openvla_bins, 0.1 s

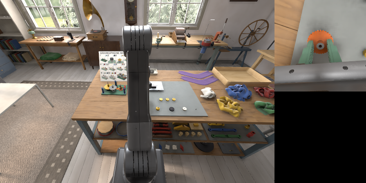R 53 32 892, 0 75 66, 91 -27 31, 28. Base. Head 3 41. Camera 679, 0 -75 -66

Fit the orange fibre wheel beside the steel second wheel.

128 128 128 128 127 127 65 128 128 128 128 128
